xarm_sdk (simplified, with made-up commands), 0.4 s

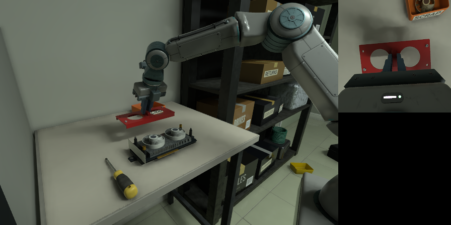R 696 110 102, 40 -12 -91, -27 -96 1, 12. Base. Camera 228 559 332, 58 -74 -35, -78 -62 0
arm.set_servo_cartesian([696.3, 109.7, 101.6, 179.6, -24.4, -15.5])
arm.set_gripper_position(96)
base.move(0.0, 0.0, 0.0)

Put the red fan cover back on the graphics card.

arm.set_servo_cartesian([630.8, 128.4, 108.4, 179.6, -24.4, -15.4])
arm.set_gripper_position(53)
